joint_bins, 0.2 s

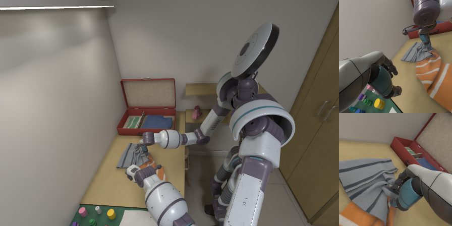R joints 26 4 -23 96 -25 -106 74, 647 -138 68, -2 3 -100, 49 -87 -4, 31, tips 21 32 153, 29 84 154, 6 84 154. L joints 48 58 -58 114 50 -43 20, 625 185 178, 14 -10 -99, -80 57 -17, 40, tips 21 -28 153, 30 -88 154, 6 -88 154. Torso joints 569. Base. Camera 326 744 1056, 9 -82 -56, -100 -8 -6

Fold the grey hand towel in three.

128 128 128 128 128 128 128 51 128 131 128 128 125 128 128 123 128 128 128 128 128 128 128 128 85 128 128 128 128 128 128 128 128 128 128 128 128 128
